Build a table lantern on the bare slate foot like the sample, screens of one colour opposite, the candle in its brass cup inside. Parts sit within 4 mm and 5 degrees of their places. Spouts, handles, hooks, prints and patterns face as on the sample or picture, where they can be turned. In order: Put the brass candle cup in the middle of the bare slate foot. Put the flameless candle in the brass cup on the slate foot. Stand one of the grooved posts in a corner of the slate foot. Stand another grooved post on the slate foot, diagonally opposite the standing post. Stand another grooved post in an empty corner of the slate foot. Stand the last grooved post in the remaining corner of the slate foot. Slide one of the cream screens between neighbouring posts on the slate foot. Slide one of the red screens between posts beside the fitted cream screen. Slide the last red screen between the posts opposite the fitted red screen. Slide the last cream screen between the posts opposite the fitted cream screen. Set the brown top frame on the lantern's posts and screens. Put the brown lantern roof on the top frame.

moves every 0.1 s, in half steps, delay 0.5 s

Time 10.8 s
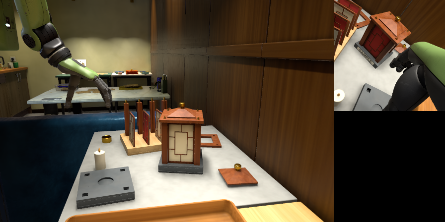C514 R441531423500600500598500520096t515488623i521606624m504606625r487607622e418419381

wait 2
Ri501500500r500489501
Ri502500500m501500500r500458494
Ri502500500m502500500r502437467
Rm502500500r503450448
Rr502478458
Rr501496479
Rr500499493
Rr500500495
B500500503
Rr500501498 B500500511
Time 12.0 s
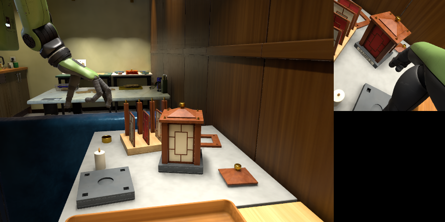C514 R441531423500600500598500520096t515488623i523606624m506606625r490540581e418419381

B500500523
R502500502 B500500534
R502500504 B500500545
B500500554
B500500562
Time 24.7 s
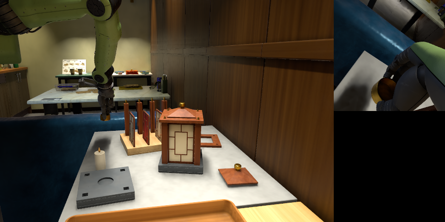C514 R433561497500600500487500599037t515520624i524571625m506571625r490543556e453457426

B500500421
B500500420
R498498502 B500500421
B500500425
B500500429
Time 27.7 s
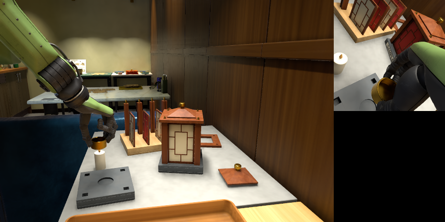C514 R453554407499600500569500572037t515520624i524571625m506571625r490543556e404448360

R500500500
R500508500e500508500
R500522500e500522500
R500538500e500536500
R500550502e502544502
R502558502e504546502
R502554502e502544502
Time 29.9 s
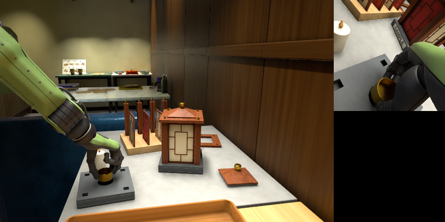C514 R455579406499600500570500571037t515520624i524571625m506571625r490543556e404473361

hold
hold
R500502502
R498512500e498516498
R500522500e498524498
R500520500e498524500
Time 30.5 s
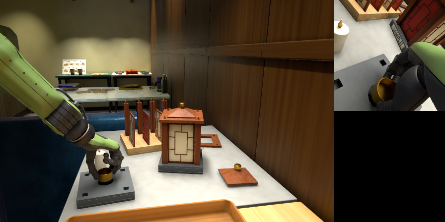C514 R455579406501600502571498571037t515520624i524571625m506571625r490543556e402474359

R502510502e500512500
R500500502
hold
hold
hold
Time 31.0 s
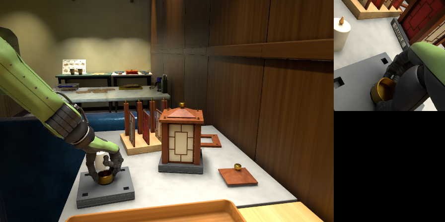C514 R455582406501600502571498571037t515520624i524571625m506571625r490543556e402478359

R500500500t501511498i499494499m500495498
Rt500503500i500499500m500499500
Rt500499500i500501500m500501500
Rt500498500i500502500m500502500
Rt500497500i500503500m500503500
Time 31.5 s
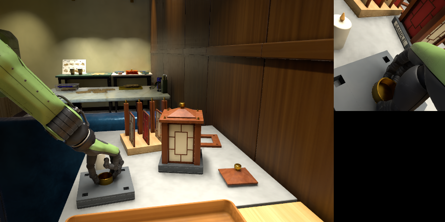C514 R455582406501600501571498571037t515520624i524571625m506571625r490543556e402478359

Rt500495500i500506500m500507500r500500501
Rt500489500i500513500m500514500r500498505
Rt500491500r500497506
Rr500498507
Rr500499505
hold
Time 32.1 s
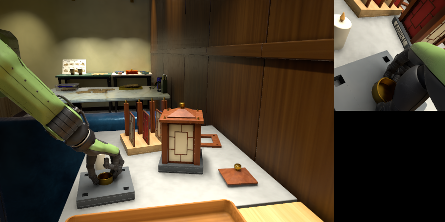C514 R455582406501600501571498571045t515515624i524576625m506576625r490543556e402478359

Rr500500502
hold
hold
R500498500
R500488500e498490498
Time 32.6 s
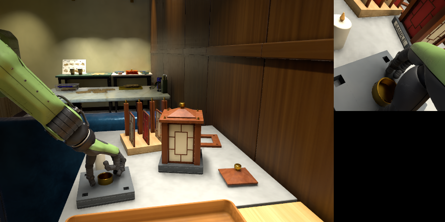C514 R455582406501600501571498571066t515506624i524587625m506588625r490540565e402478359

R500472500e498474498
R500462502e498464498
R498466502e498468498
R498480500e498482498
R500494500500500500500
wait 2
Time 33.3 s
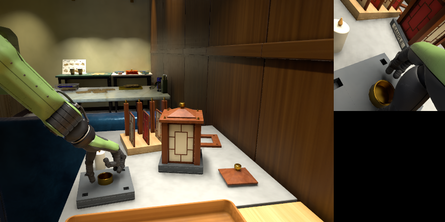C514 R455577406501600502571498571066t515506624i524587625m506588625r490540566e402473359

hold
R497492516t500503500i500498500m500498500
R492486532502502502500t500504500m500499500
R487478549t500510500i500496500m500496500r500500499
R484470561500504502500t500503500i500499500m500499500r500500501
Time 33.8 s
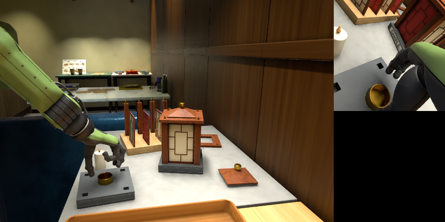C514 R455575406501600502571498571066t515506624i524587625m506588625r490540566e402471359

R477460573t500508500i500495500m500495500r500500499
R470452580498504500500t500497500i500499500m500499500r500500501
R467446578498504500500
R465446570498504500500i500502500
R468450558
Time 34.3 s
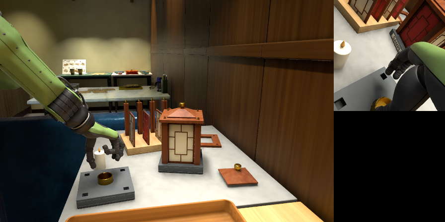C514 R453571416500600502572498569056t515513624i524584625m506585625r490540566e406466363

R473458542500502500500
R480470529500502500500
R487480519500502500500
hold
hold
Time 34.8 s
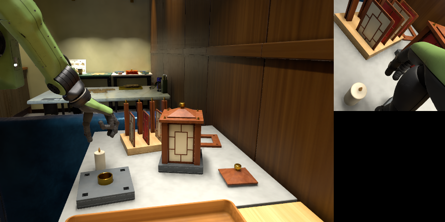C514 R444557435500600500574500567058t515511624i524583625m506584625r490540566e413450376

hold
R500500500
hold
R500504502
R500514500e502512502
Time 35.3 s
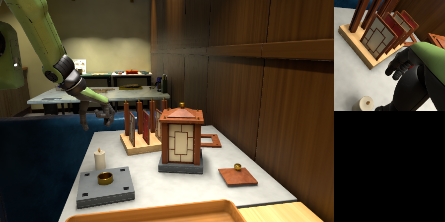C514 R441553439500600500575500566058t515511624i524583625m506584625r490540566e414445381

R500528500e502528502
R500544500e502540502
R500556502e504548502
R502556502e504548502
R502552504e502546502
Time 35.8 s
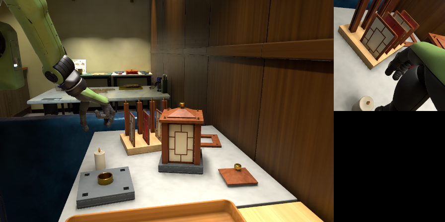C514 R441554439500600500575500566058t515511624i524583625m506584625r490540566e414446381

R500548504e500544502
R500548506e500544500
R502548504e502544500
R502546504e500544502
R502536504e498538502
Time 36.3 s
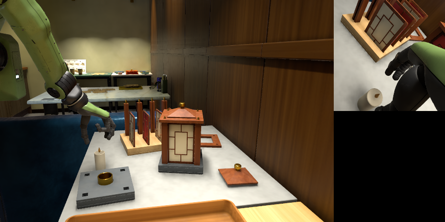C514 R441567438500600499575501566058t515511624i524583625m506584625r490540566e414458381

R500518504
hold
hold
hold
hold
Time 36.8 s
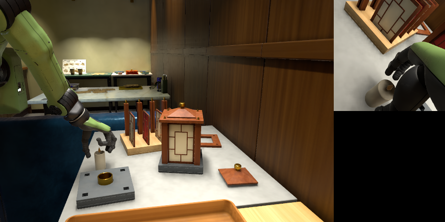C514 R441579439500600500575500566058t515511624i524583625m506584625r490540566e414470381

Rt500506500i500495500m500495500
hold
Ri500495500m500495500
Rt500504500i500495500m500495500
Rt500504500i500495500m500495500
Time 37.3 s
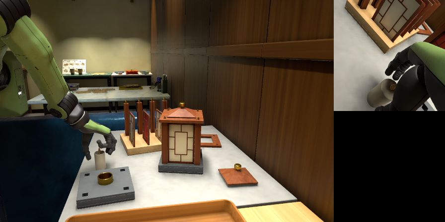C514 R441579439500600500575500566058t515511624i524583625m506584625r490540566e414471381

Ri500495500m500495500
Rt500503500i500495500m500495500
Rt500503500i500495500m500495500
Rt500504500i500495500m500495500
Rt500504500i500495500m500495500
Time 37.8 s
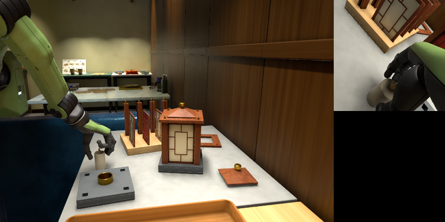C514 R441579439500600500575500566043t515518624i524575625m506576625r490540566e414471381

Rt500504500i500495500m501500500
Rt500501500i500499500m500499500
Rt500508498i499497499m500496498r500500498
Rt501513497i499495498m500493497r500500497
Rm500494498r500500497
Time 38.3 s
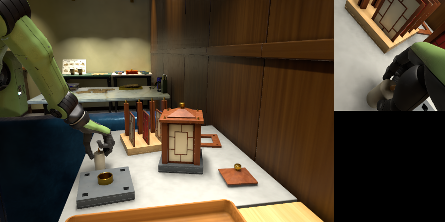C514 R441579439500600500575500566032t515522624i524568626m506569626r490540566e414471381

Ri499494499m500493499r500500497
Rr500500497
Rt501512498i499493499m500493498r500500497
Rt501513497i499493498r500500497
Rm500493497r500501497
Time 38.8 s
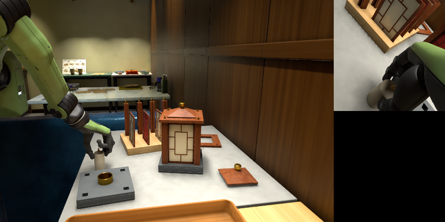C514 R441579439500600500575500566029t515523624i524567625m506568625r490540564e414471381

R500492502t501514497r500501497e502490504
R500480502e502478504
R500466500t501515497r500501498e500466500
R500456500e500458498
R500446498t501516496i499493498m500492497r500501499e498452500
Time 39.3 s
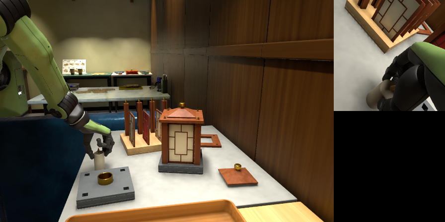C514 R441579439500600500575500566029t515523624i524566625m506567625r490540559e414471381

R500446500t501517496i499492498r500501499e498450500
R498448498e498452502
R498450498e500454500
R498452496e500454500
R498450496e500454500
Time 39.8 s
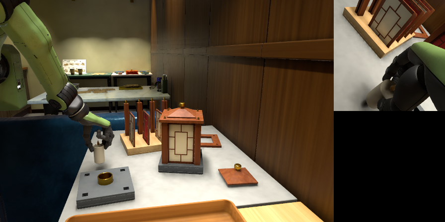C514 R442570439501600500575499566029t515523624i524567625m506568625r490542556e414462381

R498452496e500456500
R498452496e500454500
R498452496e500454502
R500450496e500454502
R498450496e500454502
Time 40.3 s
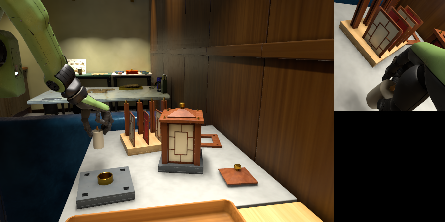C514 R442557440501600500575499566029t515523624i524566625m507568625r490543555e413449381

R498452496e500454502
R498458496e502458500
R498468496e504466500
R500482498t502517496
hold
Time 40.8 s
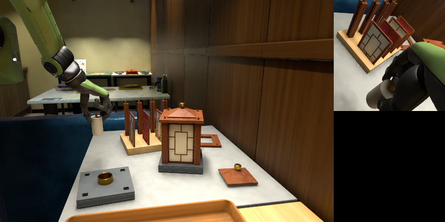C514 R442544440501600500575499566029t515523624i524566625m507568625r490543555e413436381

hold
R500498502
hold
hold
R507510490500502500500
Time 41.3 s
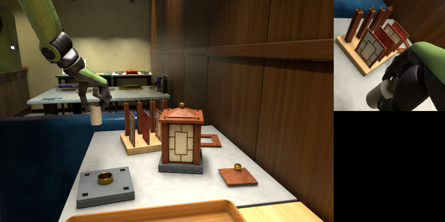C514 R441538439500600500575500566029t516523624i524566625m507568625r490543555e414430381

R514524477500504500500
R521536463500508500500
R525544452500510500500
R530550440500512500500
R531554430500514500500
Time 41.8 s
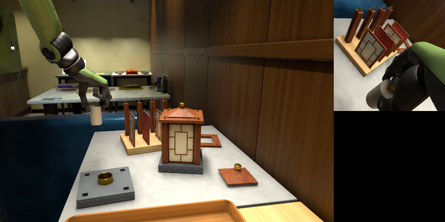C514 R442538438501600500576500566029t516523624i524566625m507568625r490543555e414431380

R529554424500514502500
R525550424498512502500
R521540433498510500500
R516530447498508500500
R511520463
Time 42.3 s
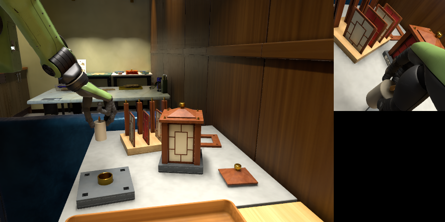C514 R449551425501600501581499558029t516523624i524566625m507568625r490543555e410445369

R508514476498502500500
R505506488
hold
hold
hold
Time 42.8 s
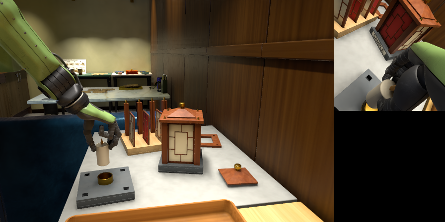C514 R454561408500600500586500551029t516523624i524566625m507568625r490543555e405454361

R502498500500502502500
R506498498500502504500
hold
hold
hold
hold
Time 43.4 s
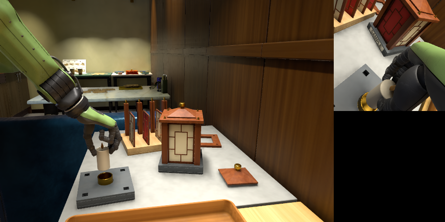C514 R454562407500600499586501551029t516523624i524566625m507568625r490543555e405455361

hold
hold
hold
hold
R500504500
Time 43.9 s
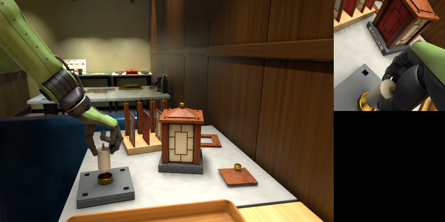C514 R455561406498600499586502550029t516523624i524566625m507568625r490543555e406454362

R500518500e500518500
R500534502e500534500
R500544502e502542500
R500544502e500544500
R500536500e500538500
R500520500e500520500
hold
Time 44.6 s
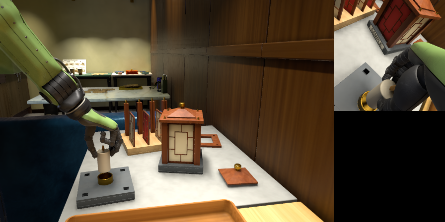C514 R455565406498600499586502550029t516523624i524566625m507568625r490543555e406458362

hold
R500500500
hold
Rt502516496i499493498m499493498
Rt501507498i500497499m500497499
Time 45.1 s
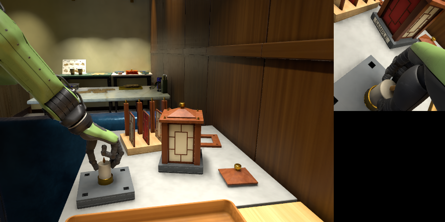C514 R455573406498600499586502550029t516523624i524566625m507567625r490543555e406465362

Rt500499500i500501500m501500500
Rt500498500i500502500m501502500
Rt500497500i500503500m500503500
Rt500497500i500504500m500504500
Rt499492500i500511500m500510500r500499503
Rt499490500i499513500m500513500r500499505
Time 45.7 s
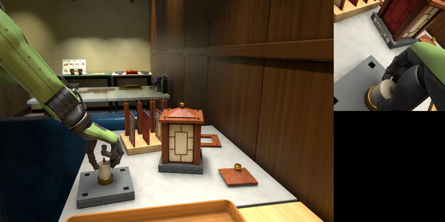C514 R455573406498600499586502550030t516522624i525567625m507568625r490543555e406465362

Rr500499506
Rt500496500r500499506
Rr500499505
Rr500499504
hold
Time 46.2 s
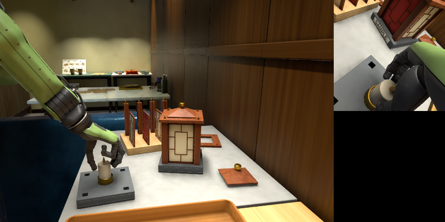C514 R455573406498600499586502550050t515514624i524578625m507579625r490542558e406465362

hold
R500498500
R500492500e500492500
R500478500e500480500
R500464502e500466500
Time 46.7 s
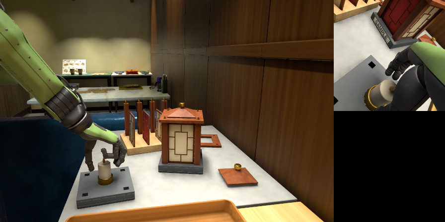C514 R455573406498600499586502550058t515510624i524583625m507584625r490540566e406465362

R498452500e496460498
R498444500e494458496
R498444498e496456496
R498448498e498456498
R496448498e498456500
R496450498e500456500
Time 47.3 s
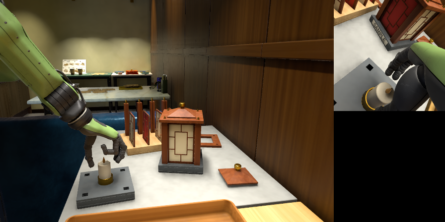C514 R455567406498600499586502550058t515510624i524583625m507584625r490540566e406459362

R496450498e500456500
R496448498e500456500
R496448498e498456500
R498448496e500456500
R496450496e500456500
